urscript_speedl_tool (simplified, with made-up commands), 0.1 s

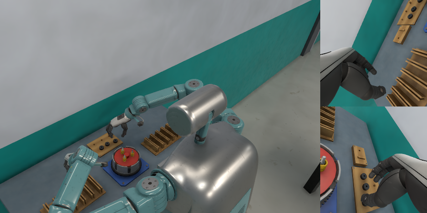R -133 1031 1048, -4 100 -1, -99 -4 -11, 41, tips 15 20 124, 24 75 125, 6 75 125. L -279 938 708, -23 96 -14, 53 1 -85, 21, tips 15 -22 125, 15 -72 126, 6 -43 74. Base. Camera 1142, 5 62 79, 100 -9 0

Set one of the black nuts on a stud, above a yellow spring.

right: speedl(in_tool([-0.091, 0.025, 0.081, 0.07, -0.03, 0.26]), a=5)
right: rq_move(166)
right: set_thumb([0.000, 0.000, 0.000])
right: set_index([0.000, 0.015, 0.000])
right: set_middle([0.000, 0.019, 0.000])
left: speedl(in_tool([0.000, 0.000, 0.000, 0.00, 0.00, 0.00]), a=5)
left: rq_move(200)
left: set_thumb([0.000, 0.000, 0.000])
left: set_index([0.000, 0.000, 0.000])
left: set_middle([0.000, 0.000, 0.000])
set_base([0.000, 0.000, 0.00])
